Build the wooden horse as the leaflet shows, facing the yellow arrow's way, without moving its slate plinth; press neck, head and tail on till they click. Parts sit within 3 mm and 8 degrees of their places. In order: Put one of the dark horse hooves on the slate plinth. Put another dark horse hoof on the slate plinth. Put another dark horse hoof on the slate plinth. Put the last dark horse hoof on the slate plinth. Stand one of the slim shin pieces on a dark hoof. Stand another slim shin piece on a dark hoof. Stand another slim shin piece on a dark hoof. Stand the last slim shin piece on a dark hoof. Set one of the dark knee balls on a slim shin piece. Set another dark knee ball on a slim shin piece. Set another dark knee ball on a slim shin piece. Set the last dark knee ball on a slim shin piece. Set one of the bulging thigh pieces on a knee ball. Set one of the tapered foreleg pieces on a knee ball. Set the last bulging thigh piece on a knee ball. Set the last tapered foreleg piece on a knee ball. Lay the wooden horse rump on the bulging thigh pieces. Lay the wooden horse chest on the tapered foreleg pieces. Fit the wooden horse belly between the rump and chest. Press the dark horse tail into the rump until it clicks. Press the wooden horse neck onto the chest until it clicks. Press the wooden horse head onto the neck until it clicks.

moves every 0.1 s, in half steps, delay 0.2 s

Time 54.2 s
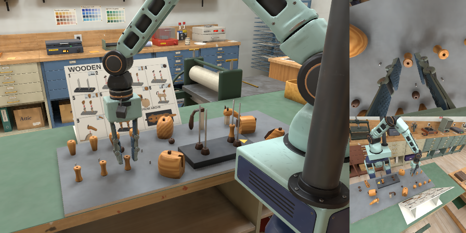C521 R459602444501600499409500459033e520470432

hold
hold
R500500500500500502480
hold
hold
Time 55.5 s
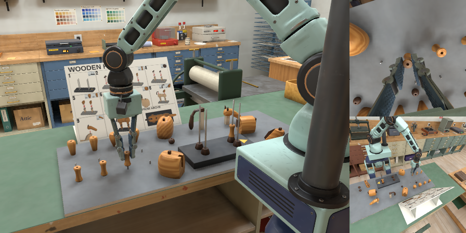C521 R459597444500600499409500459019e521469431

R568436525
R574442529
R579446532
R576448531
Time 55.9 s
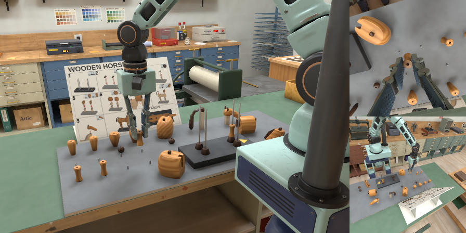C521 R473581450500600499409499459018e538456427

R576446531
R576446531
R579448532
R578448530
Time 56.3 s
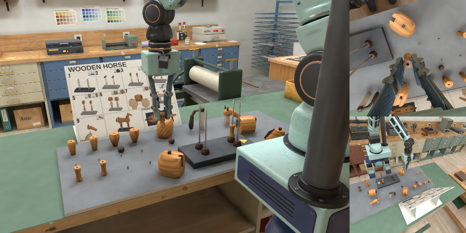C521 R487571456500600499409499459018e548450422

R576446531
R572452529
R568462529
R556480522
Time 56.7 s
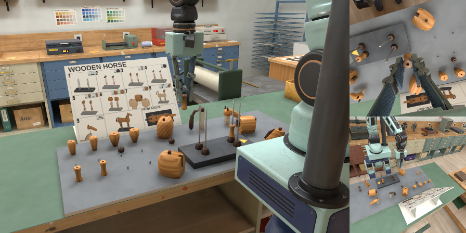C521 R504559462500600499409499459018e559444413

R535502514
R519510507
R506508504
hold
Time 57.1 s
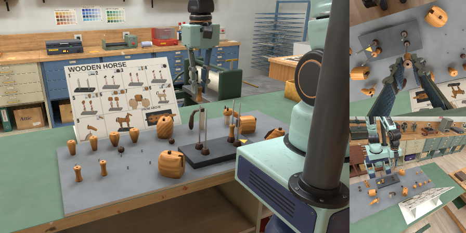C521 R514556466500600499409499459018e563443409

hold
hold
R500506500
R500512500
R498514500502500500500
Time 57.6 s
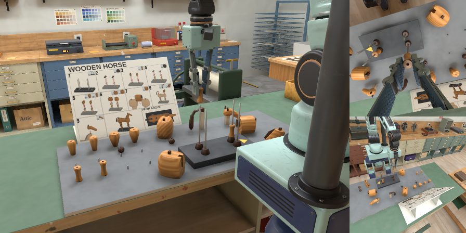C521 R514557467500600499409500459018e563443409

R500516500
R500520498
R500528498
R500540500
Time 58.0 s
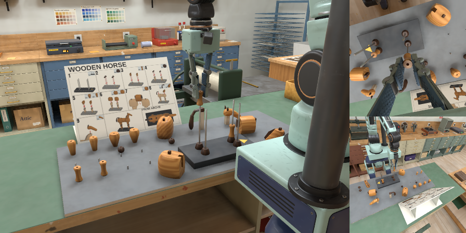C521 R514560467500600500409500459018e563443411

R500550500
R500560500
R500566500
R500568500
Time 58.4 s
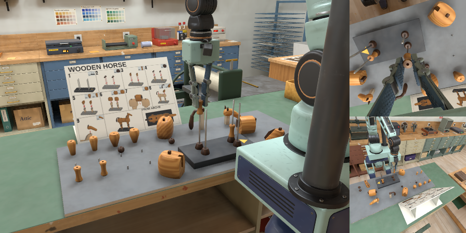C521 R514568467500600499409500459018e561445415

R500568500
R500558500
R500550500
R500536498
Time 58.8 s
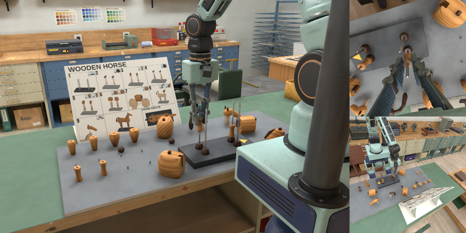C521 R514583467501600499409500459018e557449425

R500524500
R500514500
R500510500
hold
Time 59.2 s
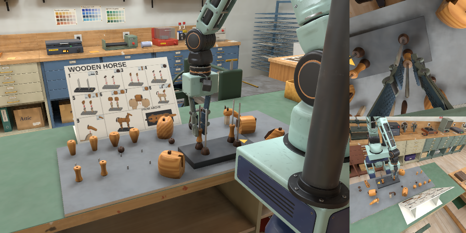C521 R514592467500600500409500459018e553452430

hold
R498500500500500500514
hold
hold
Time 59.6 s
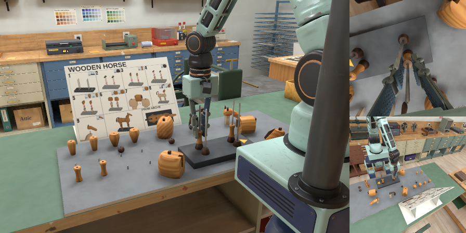C521 R514593467500600500409500459018e553453431

hold
R500496500
R500474500e517490489
R500446500
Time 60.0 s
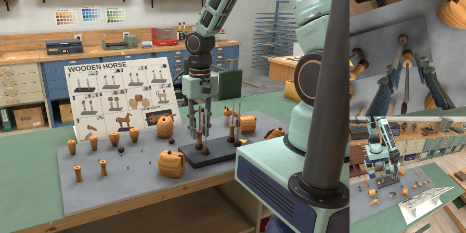C521 R514593467501600500409500459033e553453431

R502422500
R502404500
R500398500
R496402498
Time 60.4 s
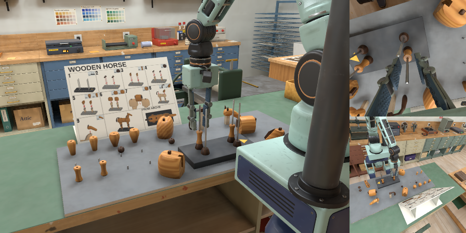C521 R514583467500600500409500459033e558449425

R471424488
R444448478
R422488470
R413522466
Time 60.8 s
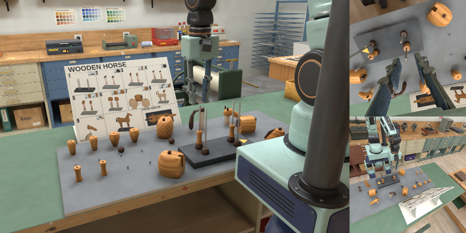C521 R512562466500600500409500459033e562444412

R409538464
R409540464
R411540462
R411540462
